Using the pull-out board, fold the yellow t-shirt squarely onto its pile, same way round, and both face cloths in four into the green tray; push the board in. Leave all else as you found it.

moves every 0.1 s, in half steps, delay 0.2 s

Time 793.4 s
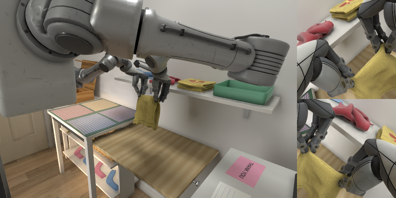C516 R514555444490599510549496587000t516537634i526553635m506554636r489551631e562505349 L494556462510599490414503449000t517462634i525448635m506448635r489449631e396543494

R498458499t505540480e499462502 L498458499t505462481e500458500
R498458499t505540480e499462502 L496460499t505462481e498458499
R499466498t505540480e498466499 L496468499t505462481e497462497
R497478497t505540480e498476499 L498478499t505462481e497474497
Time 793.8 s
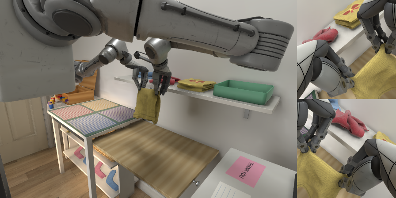C516 R514547444490599510549496587000t516537634i526553635m506554636r489551631e562497349 L494547462510599490414503449000t517462634i525448635m506448635r489449631e396535494

Rt505540480 L499490498t505462481e499488498
Rt505540480 Lt505462481
Rt505540480 Lt505462481
Rt505540480 Lt505462481
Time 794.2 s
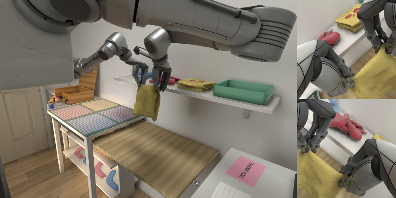C516 R513544443490599510549496587000t516537634i526553635m506554636r489551631e562492349 L494544462510599490414503449000t517462634i525448635m506448635r489449631e395529494

Rt505540480 Lt505462481
R499496498t505540480 Lt505462481
Rt505540480 Lt505462481
Rt505540480 Lt505462481
Rt505540480 Lt505462481
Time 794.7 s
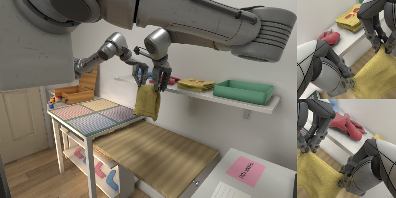C516 R514544444490599510549496587000t516537634i526553635m506554636r489551631e562492349 L494544462510599490414503449000t517462634i525448635m506448635r489449631e395530494

Rt505540480 Lt505462481
Rt505540480 Lt505462481
Rt505540480 Lt505462481
Rt505540480 Lt505462481
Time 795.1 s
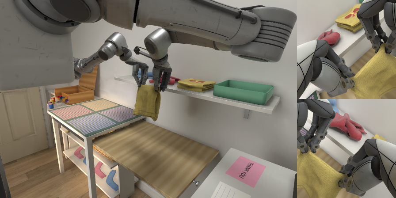C516 R514543444490599510549496587000t516537634i526553635m506554636r489551631e562491349 L494544462510599490414503449000t517462634i525448635m506448635r489449631e395530494

R502486494501500498500t505540480 L502486494502500499500t505462481
R509466488503500497500t505540480 L509466488505500497500t505462481
R515450481506498493500t505540480 L515450481508500494500t505462481
R518446478508498494500t505540480 L518446478508500494500t505462481
